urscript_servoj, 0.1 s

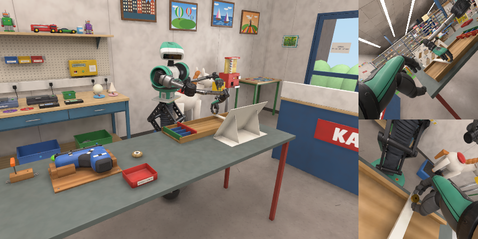R joints 74 1 -78 44 103 -98 -111, 462 35 75, 2 -1 -100, -90 43 -2, 27, tips 15 23 124, 24 62 125, 6 68 125, -10 40 66, -21 39 60. L joints -21 57 38 106 125 -70 -63, 399 364 244, 32 -47 -82, -47 67 -57, 50, tips 15 -14 124, 24 -79 125, 6 -79 125, -10 -40 66, -21 -39 59. Torso joints 340. Base. Camera 999 -1927 697, -39 86 -33, 91 42 2
servoj([1.2868, 0.0115, -1.3673, 0.7660, 1.7899, -1.7083, -1.9438]) # right
rq_move(183) # right
set_thumb([0.015, 0.023, 0.124]) # right
set_index([0.024, 0.062, 0.125]) # right
set_middle([0.006, 0.068, 0.125]) # right
set_ring([-0.010, 0.040, 0.066]) # right
set_little([-0.021, 0.039, 0.060]) # right
servoj([-0.3639, 0.9932, 0.6638, 1.8454, 2.1863, -1.2186, -1.1014]) # left
rq_move(122) # left
set_thumb([0.015, -0.014, 0.124]) # left
set_index([0.024, -0.079, 0.125]) # left
set_middle([0.006, -0.079, 0.125]) # left
set_ring([-0.010, -0.040, 0.066]) # left
set_little([-0.021, -0.039, 0.059]) # left
set_torso([0.340])
set_base([0.000, 0.000, 0.0000])

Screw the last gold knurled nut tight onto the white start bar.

servoj([1.2193, 0.1874, -1.3002, 1.0293, 1.7836, -1.5062, -1.5613]) # right
rq_move(188) # right
set_index([0.024, 0.058, 0.125]) # right
set_ring([-0.010, 0.040, 0.067]) # right
set_little([-0.021, 0.039, 0.059]) # right
servoj([-0.3648, 0.9927, 0.6666, 1.8459, 2.1867, -1.2205, -1.1000]) # left
set_thumb([0.015, -0.015, 0.124]) # left
set_index([0.024, -0.080, 0.125]) # left
set_base([0.000, 0.000, 0.0001])
